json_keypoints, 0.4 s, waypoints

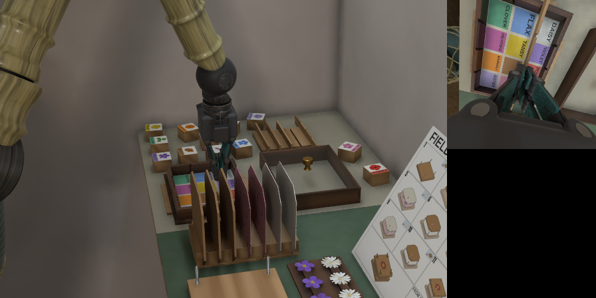R 645 -203 78, 3 5 -100, 80 -60 -1, 3. Base. Camera -394 -1237 832, 64 63 -43, 69 -73 -4
{"arm": {"points": [641.3, -209.1, 198.0, 635.7, -195.9, 78.3, 654.3, -209.7, 78.1]}, "base": [0.0, 0.0, 0.000]}

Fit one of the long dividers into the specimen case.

{"arm": {"points": [643.0, -208.9, 189.6, 638.1, -196.7, 69.9, 654.2, -208.7, 69.7]}, "base": [0.1, 0.0, 0.000]}
